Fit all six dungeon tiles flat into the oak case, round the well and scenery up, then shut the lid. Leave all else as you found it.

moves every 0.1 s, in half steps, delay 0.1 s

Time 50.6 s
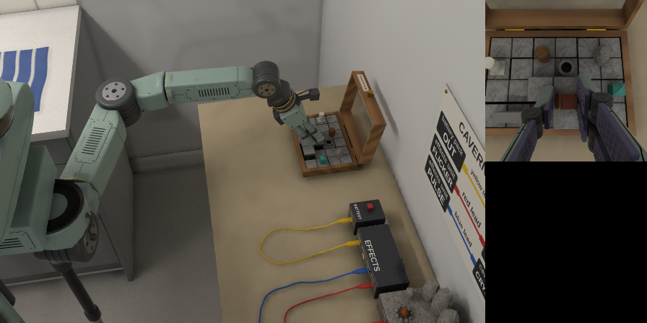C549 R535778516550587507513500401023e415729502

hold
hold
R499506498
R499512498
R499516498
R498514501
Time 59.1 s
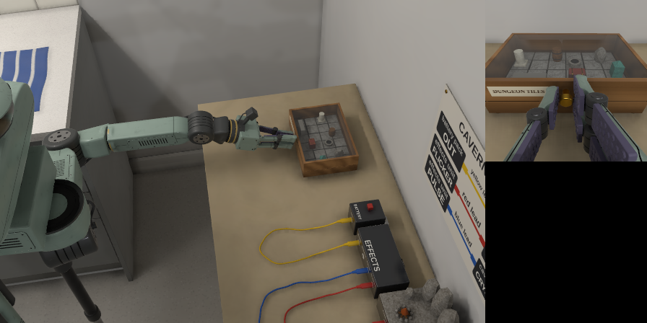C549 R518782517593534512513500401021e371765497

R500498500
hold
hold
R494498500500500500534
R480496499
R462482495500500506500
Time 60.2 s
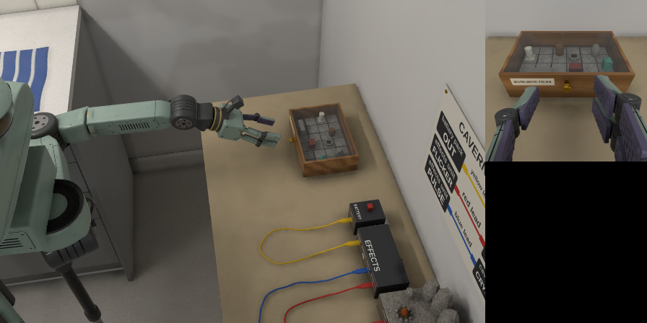C549 R505770516588547512514500401060e362747497

R497454497497502520500
R501470497499502513500
R502484499
R502492499499500503500
hold
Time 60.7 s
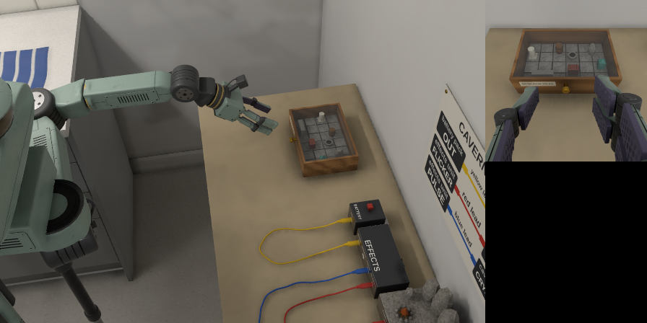C549 R504759516579561510513500401060e366731499

hold
hold
hold
hold
hold
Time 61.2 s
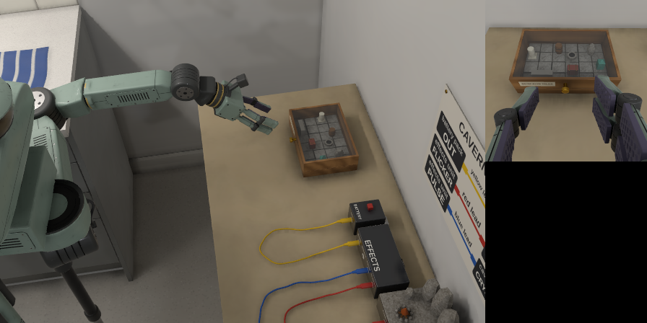C549 R504759516578561510513499401060e366731499

hold
hold
hold
hold
hold
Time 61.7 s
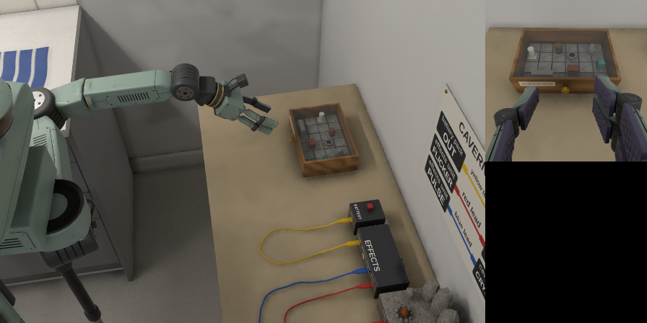C549 R504759516578561510513499401060e366731499

done
